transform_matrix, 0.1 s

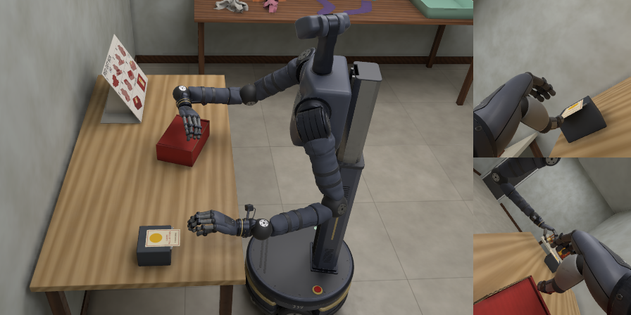R 524 9 927, -9 66 -74, -52 61 60, 75, tips 15 1 124, 21 92 126, 4 92 125, -12 92 122, -28 94 107. L 426 476 898, 87 17 -47, -46 -9 -88, 44, tips 15 -17 124, 21 -76 125, 4 -77 126, -12 -77 122, -28 -79 109. Base. Camera 212 1536 2069, 6 -78 -62, -99 -11 4
right matrix: -0.850 -0.519 -0.090 0.524 -0.440 0.606 0.662 0.009 -0.289 0.602 -0.744 0.927; gripper: 0.075; thumb: 0.015 0.001 0.124; index: 0.021 0.092 0.126; middle: 0.004 0.092 0.125; ring: -0.012 0.092 0.122; little: -0.028 0.094 0.107
left matrix: 0.193 -0.460 0.867 0.426 -0.981 -0.089 0.171 0.476 -0.002 -0.884 -0.468 0.898; gripper: 0.044; thumb: 0.015 -0.017 0.124; index: 0.021 -0.076 0.125; middle: 0.004 -0.077 0.126; ring: -0.012 -0.077 0.122; little: -0.028 -0.079 0.109
base: 0.000 0.000 0.000

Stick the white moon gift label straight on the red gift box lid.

right matrix: -0.850 -0.519 -0.090 0.524 -0.440 0.606 0.663 0.009 -0.289 0.603 -0.743 0.926; thumb: 0.015 0.002 0.124
left matrix: 0.193 -0.449 0.872 0.430 -0.981 -0.086 0.173 0.477 -0.003 -0.889 -0.457 0.891; gripper: 0.037; thumb: 0.015 -0.023 0.124; index: 0.021 -0.072 0.125; middle: 0.004 -0.071 0.125; ring: -0.012 -0.071 0.122; little: -0.028 -0.073 0.109
